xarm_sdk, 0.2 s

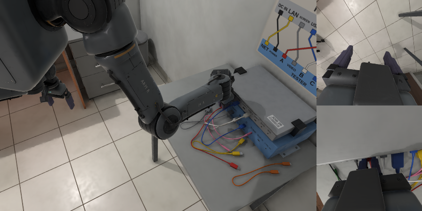R 349 -620 833, 19 -27 -94, -80 -60 1, 15. L 219 122 820, 0 0 -100, 0 -100 0, 94. Base. Camera -342 -443 1604, 63 12 -77, 19 -98 1
right.set_servo_cartesian([348.9, -620.5, 833.4, 179.5, -19.1, -52.7])
right.set_gripper_position(134)
left.set_servo_cartesian([218.7, 121.9, 820.3, -179.9, 0.0, 0.0])
left.set_gripper_position(850)
base.move(0.0, 0.0, 0.0)

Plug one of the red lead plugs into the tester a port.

right.set_servo_cartesian([358.1, -633.1, 838.8, 179.9, -20.6, -53.1])
right.set_gripper_position(0)
left.set_servo_cartesian([220.2, 119.6, 820.4, -180.0, 0.0, 0.0])
base.move(0.1, -0.1, 0.0)
